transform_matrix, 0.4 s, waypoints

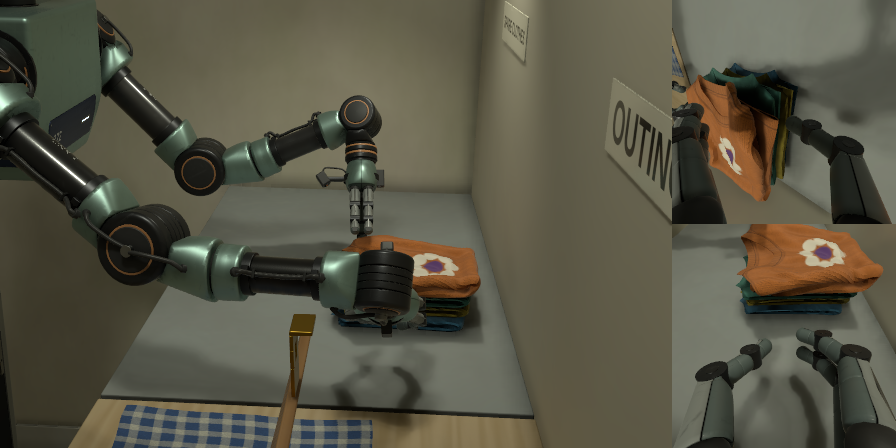R 644 -188 73, 4 82 -58, 100 -1 7, 26, tips 0 -22 145, 12 21 147, -12 21 146. L 601 118 80, 4 -53 -85, 1 85 -53, 83, tips 0 10 142, 12 -90 138, -12 -90 139. Base. Camera 611 -1377 628, -4 94 -33, 100 4 2
right matrix: -0.053 0.998 0.044 0.644 0.578 -0.006 0.816 -0.188 0.814 0.068 -0.576 0.073; gripper: 0.026; thumb: 0.000 -0.022 0.145; index: 0.012 0.021 0.147; middle: -0.012 0.021 0.146
left matrix: -0.999 0.006 0.041 0.601 -0.017 0.851 -0.525 0.118 -0.038 -0.526 -0.850 0.080; gripper: 0.083; thumb: 0.000 0.010 0.142; index: 0.012 -0.090 0.138; middle: -0.012 -0.090 0.139
base: 0.000 0.000 0.000

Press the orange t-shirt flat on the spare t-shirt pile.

right matrix: -0.053 0.998 0.044 0.643 0.578 -0.005 0.816 -0.189 0.815 0.068 -0.576 0.073
left matrix: -1.000 0.005 -0.002 0.616 0.006 0.852 -0.524 0.118 -0.001 -0.524 -0.852 0.076; thumb: 0.000 0.011 0.142; index: 0.012 -0.090 0.139; middle: -0.012 -0.089 0.138
